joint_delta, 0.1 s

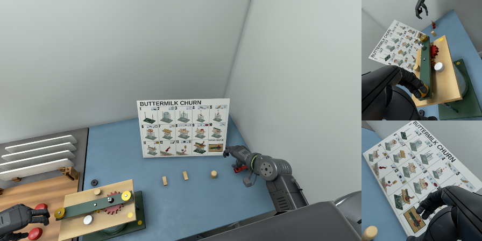R joints -27 14 16 117 43 -50 -30, 366 -288 164, 17 9 -98, 95 25 19, 35, tips 13 15 104, 20 63 105, 5 63 105, -8 34 56, -18 32 50. L joints -52 57 32 120 95 -61 -65, 281 360 253, 0 -1 -100, -45 90 -1, 38, tips 13 -14 104, 20 -64 105, 5 -65 105, -8 -34 55, -18 -33 50. Torso joints 926. Base. Camera 123 -17 810, 60 -16 -79, -25 -97 0

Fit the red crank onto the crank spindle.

R544485509381433525527501t500500500i500500500m500499500r500500500l500500500 L500501500499499499501500t501500500i500500500m500501500r500500500l500500499 B500500500
